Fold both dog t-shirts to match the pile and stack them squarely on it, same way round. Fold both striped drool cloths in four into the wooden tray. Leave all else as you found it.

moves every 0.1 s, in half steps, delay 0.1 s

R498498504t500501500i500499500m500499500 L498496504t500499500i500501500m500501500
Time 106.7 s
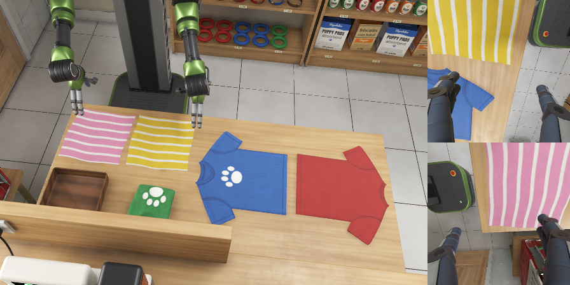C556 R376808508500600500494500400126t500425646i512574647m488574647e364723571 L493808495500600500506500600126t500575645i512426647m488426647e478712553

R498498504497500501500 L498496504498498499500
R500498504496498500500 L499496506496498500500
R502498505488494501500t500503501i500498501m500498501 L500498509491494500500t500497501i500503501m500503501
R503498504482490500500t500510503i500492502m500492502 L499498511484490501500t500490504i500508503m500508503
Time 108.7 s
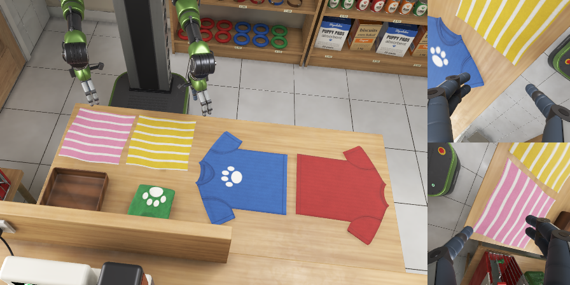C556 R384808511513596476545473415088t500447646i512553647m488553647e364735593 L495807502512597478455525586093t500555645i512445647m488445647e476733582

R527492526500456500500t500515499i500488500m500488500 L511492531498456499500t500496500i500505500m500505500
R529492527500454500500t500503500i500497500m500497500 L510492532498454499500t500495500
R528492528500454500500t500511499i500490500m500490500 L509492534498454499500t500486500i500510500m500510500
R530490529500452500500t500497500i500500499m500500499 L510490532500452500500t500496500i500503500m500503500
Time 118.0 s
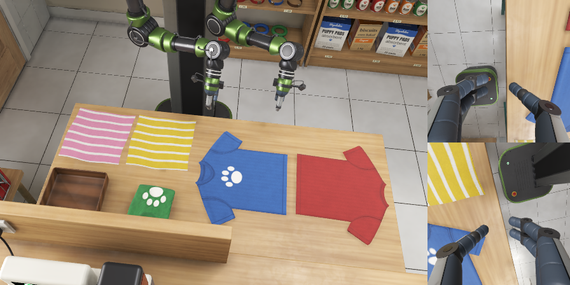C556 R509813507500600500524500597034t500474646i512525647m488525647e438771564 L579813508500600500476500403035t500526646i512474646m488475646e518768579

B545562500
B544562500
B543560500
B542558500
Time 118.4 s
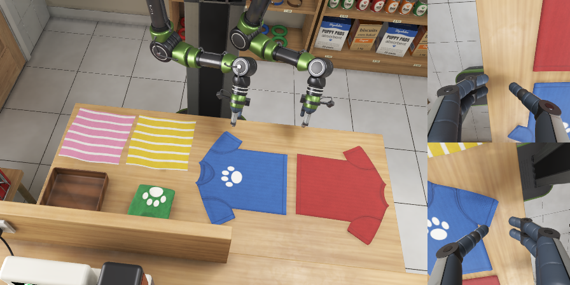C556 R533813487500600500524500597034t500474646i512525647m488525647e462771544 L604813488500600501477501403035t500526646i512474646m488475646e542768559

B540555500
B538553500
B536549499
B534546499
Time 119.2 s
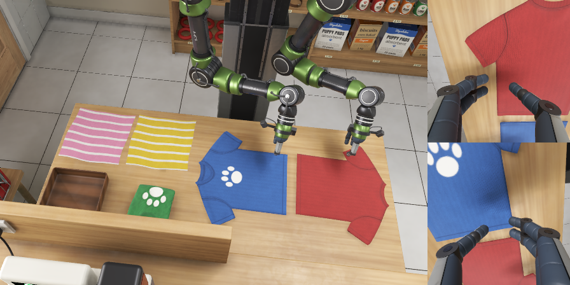C556 R572813455500600501524500597034t500474646i512525647m488525647e501771512 L642813455500600501476501403035t500526646i512474646m488475646e580768527

B517523500
B513518500
B509513500
B505508500
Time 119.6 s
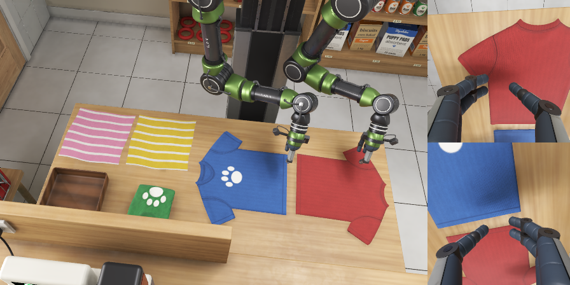C556 R582813447499600500524500597034t500474646i512525647m488525647e510771504 L652813448500600501476500403035t500526646i512475646m488475646e590768520

hold
hold
hold
hold
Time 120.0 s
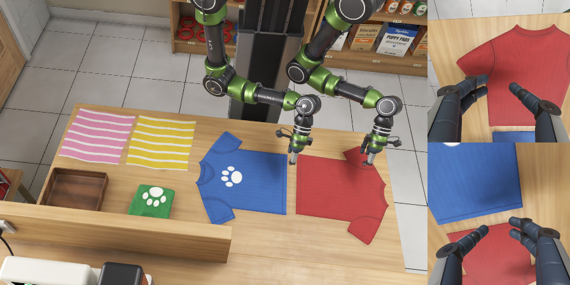C556 R583813446500600500524500597034t500474646i512525647m488525647e512771503 L653813446500600500476500403035t500526646i512474646m488475646e592768518

hold
R504502502 L500502504
R506504505t500501500i500499500m500499500 L502504510
R511510513500498500500 L503508520500498500500
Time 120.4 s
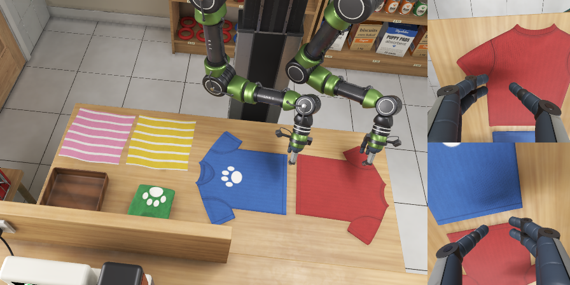C556 R583813446500600500524500597034t500474646i512525647m488525647e512771503 L653813446500600500476500403035t500526646i512475646m488475646e592768518

R518514518500496500500 L506514528500496500500i500501500m500501500
R525520525500494500500 L508520536
R533524528500494500500t500501500 L509526543500494500500
R536528530500494500500i500499500m500499500 L511530549500494500500
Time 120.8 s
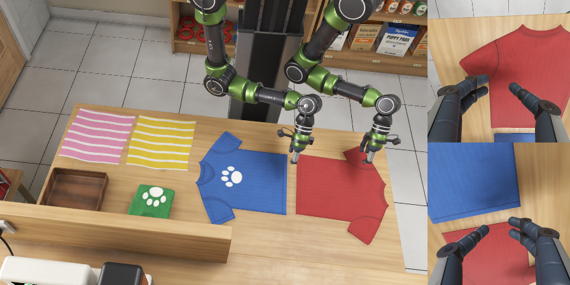C556 R586815448500600500522500597033t500475645i512524647m488524647e513771503 L654815450500600500478500403034t500526646i512475646m488475646e589767518

R540532532498494499500 L513532552500492500500t500498500
R541534533498494499500t500504499i500497499m500497499 L514534555t500499500
R543536534499492497500t500501500i500499500m500499500 L514536555500494500500
R541536533t500503499i500497499m500497499 L512538554500494500500
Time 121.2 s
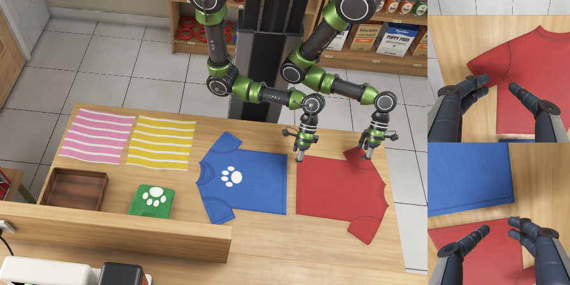C556 R592820452499600500519500598030t500476645i512523646m488523646e516770503 L656820457500600500481500402033t500525646i512475646m488475646e585766517

R540536532501494498500t500499500i500501500m500501500 L512536549500492500500
R535534528500494500500i500500501m500500501 L510536546
R530532525500494500500t500499501i500500501m500500501 L508532540501494498500i500501500m500501500
R522530518 L506530532
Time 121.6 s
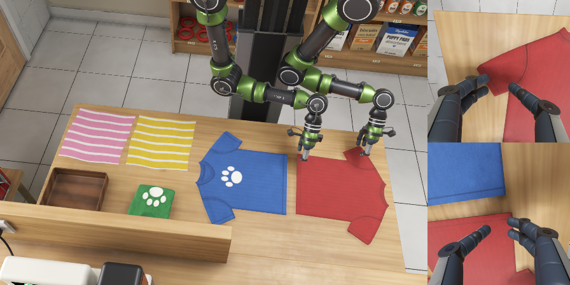C556 R598825457500600500516500599028t500477645i512523646m488523646e519770502 L658825465499600500485500401033t500525646i512475646m488475646e581765513

R515526515 L504526522
R509522509 L501524514
R504520505 L501522507
R501520503 L501518503
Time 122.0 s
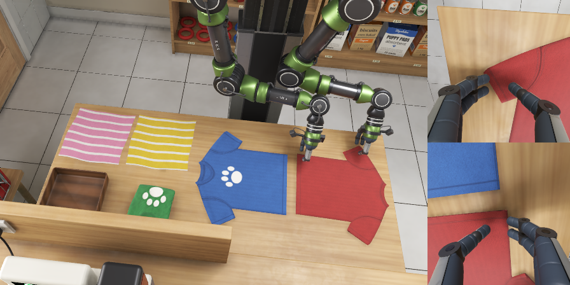C556 R601830460500600500514500599028t500477646i512522647m488522647e521769502 L659830469500600500486500401032t500525646i512476646m488476646e580765511

R499520502 L499518502
R499518502 L499518502
R499516502 L499516502
R499514502 L499514502
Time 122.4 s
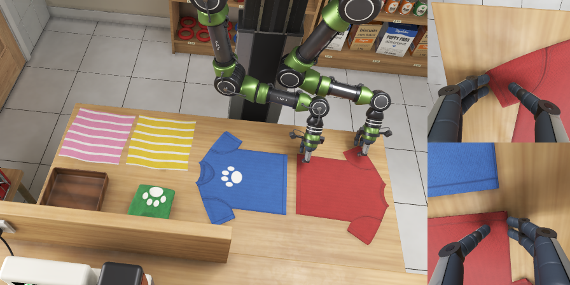C556 R601833460500600500514500599028t500477646i512522647m488522647e522769502 L660833469500600500486500401032t500525646i512476646m488476646e580765510

R497514501 L499512502
R498510499 L499510502
R498508499
hold
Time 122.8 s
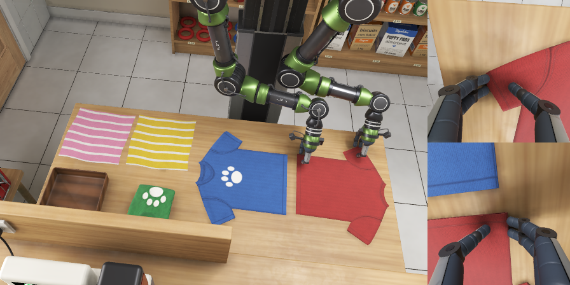C556 R601835460500600500514500599028t500477646i512522647m488522647e522769502 L660835469500600500486500401032t500525646i512476646m488476646e580765510

Rt500499500
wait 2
R499504502 L498506499
R499506502t500499500i500499500m500499500
R497506501t500505499i500495499m500495499 L498508499t500493498i500505499m500505499
R498506499t500511496i500491497m500491497 L499506497t500485495i500511497m500511497
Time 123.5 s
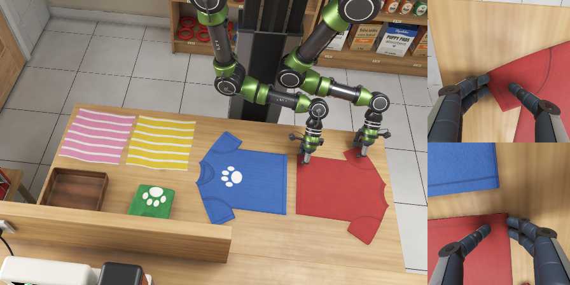C556 R601836460500600500514500599027t500478645i512522647m488522647e522769502 L660835469500600500486500401031t500525645i512476646m488476646e580765510

R497506496t500520492i500484494m500484494 L497506496t500476490i500518494m500518494
R497504496t500525488i500480492m500480492 L498504495t500475488i500521492m500521492
R498500495t500519491i500484494m500484494 L498502495i500516494m500516494
Rt500511496 L498498495t500491497i500510497m500510497
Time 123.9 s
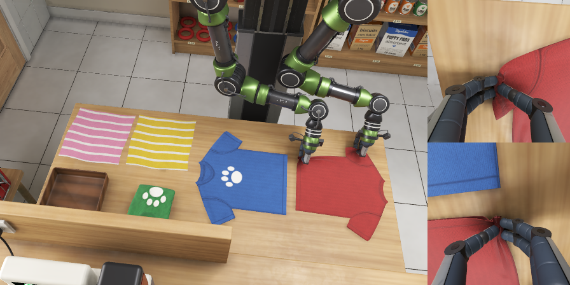C556 R601836459500600500514500599000t500495638i512508642m488509642e522769502 L659836469500600500486500401000t500504638i512491642m488491642e581766511

R497498496t500509497i500491498m500489497 L498498495t500493498i500508498m500508498
R497500496m500489496 L498498495t500490497i500510497m500510497
R497500494t500510496i500490497m500488496 L498500495t500489496i500511496m500511496
Rt500512495i500489496m500487495 L498500495t500487494i500513495m500513495
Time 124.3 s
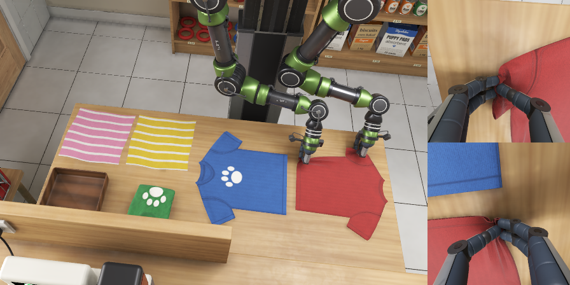C556 R601836458500600500514500599000t500495640i512507643m488508644e522769502 L659836468500600501486501401000t500505639i512492643m488492643e581766511

R497502494i500489495 L498500495t500486493i500514494m500515494
R498502495t500515492i500486494m500484493 L497500494t500485492i500515493
R498502495t500516491i500485493m500483492 Lt500484491i500516493m500516493
L498502495t500483490i500517492m500517492
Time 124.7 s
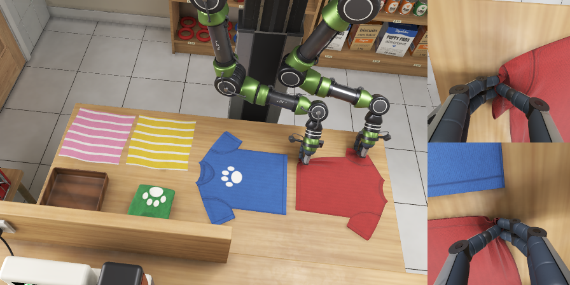C556 R601836457500600500514500599000t500496641i512507644m488508645e522769502 L659836467500600501486501401000t500504640i512492644m488492644e581766512

Rt500515492
Rt500514492i500487494m500484493
Rt500514493m500485493
Rt500516491i500485493m500483492
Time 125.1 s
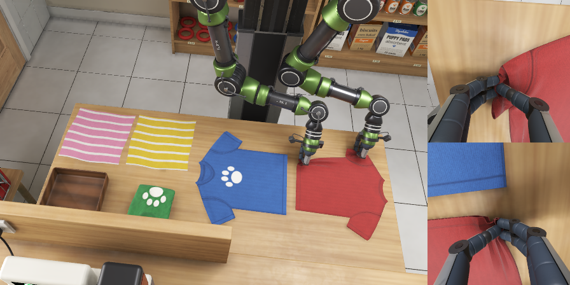C556 R601836457500600500514500599000t500496641i512506644m488508645e522769501 L659836466500600501486501401000t500504640i512492644m488492644e582766512

Rt500518490i500484492m500482491
Rt500518489m500481490
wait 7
R498500499 L498496499
R498498499502500501500 L498492499
R498494499503500499500 L497482496503500499500
R498488499505500498500 L497474496504500500500
R498484499505500498500 L497464494507500499500
R498482499507500499500t500518489i500484492 L497460494507500499500
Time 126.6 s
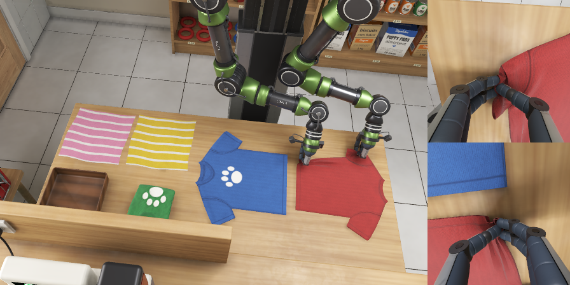C556 R601835457500600501514499599000t500496641i512505644m488508645e522769501 L659834465500600501486501401000t500504640i512492644m488493644e582766513

R498482499507498499500 L498460490507500499500
R498482499510500498500 L498460490508500497500
R497484496510500498500 L497464485510500498500
R498486495512500499500 L496466482510500498500
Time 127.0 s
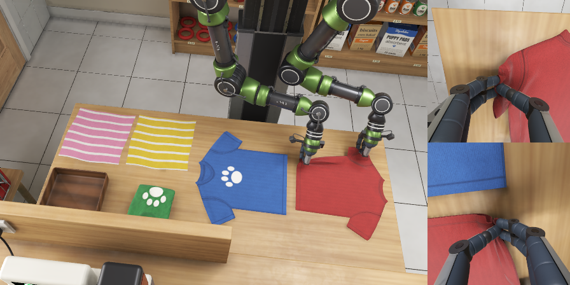C556 R601833456501600505514495599000t500496641i512505644m488508645e522769501 L659828464501600505486506401000t500504640i512493644m488493644e583766515

R497486492513500498500 L494468472513500498500
R497486489515500497500 L494468465514500499500
R498486487517500498500 L491468457517502498500
R497486485518500496500 L492468451517502498500
